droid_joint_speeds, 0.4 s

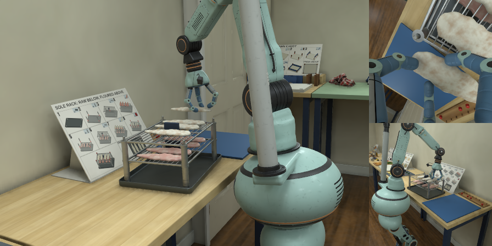R joints 23 1 124 -3 57 -27, 278 -142 200, -18 -3 -98, 98 10 -18, 48, tips 0 -28 134, 30 15 137, -30 14 137. Torso joints 286. Base. Camera -391 1195 495, 48 -85 -23, -88 -48 -4

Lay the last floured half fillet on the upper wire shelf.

[-0.78, -0.35, 0.26, 0.05, 0.10, 0.71, 0.77, 0.000, 0.000, 0.000, 0.000, 0.000, 0.000, 0.000, 0.000, 0.000, 0.000, 0.000, 0.000, 0.000]
